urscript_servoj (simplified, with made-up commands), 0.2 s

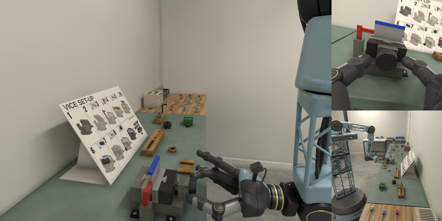R joints -85 94 -3 105 45 -102 96, 327 568 63, 75 66 0, 65 -75 15, 57, tips 0 -41 175, 30 113 166, 0 39 178, -30 113 166. Torso joints 827. Base. Camera 22 910 401, 76 -59 -26, -61 -79 0
servoj([-1.4783, 1.6352, -0.0444, 1.8303, 0.7859, -1.7762, 1.6836])
rq_move(160)
set_thumb([0.000, -0.041, 0.175])
set_index([0.030, 0.113, 0.166])
set_middle([0.000, 0.039, 0.178])
set_ring([-0.030, 0.113, 0.166])
set_torso([0.827])
set_base([0.000, 0.000, 0.0000])

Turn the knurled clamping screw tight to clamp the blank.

servoj([-1.5142, 1.6355, -0.0529, 1.8519, 0.8235, -1.7766, 1.7124])
rq_move(155)
set_thumb([0.000, -0.044, 0.176])
set_index([0.030, 0.123, 0.159])
set_middle([0.000, 0.042, 0.179])
set_ring([-0.030, 0.124, 0.157])
set_base([0.000, 0.000, -0.0004])
